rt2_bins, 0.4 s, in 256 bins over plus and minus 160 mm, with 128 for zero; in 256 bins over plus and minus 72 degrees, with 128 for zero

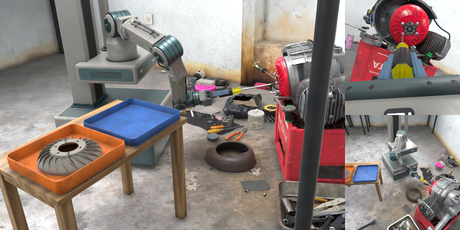R 557 -14 331, 97 13 18, 3 -89 45, 31. Base. Camera 746 -1589 952, -25 87 -42, 97 25 -6

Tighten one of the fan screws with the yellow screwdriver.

0 131 128 129 97 123 123 206 128 128 128
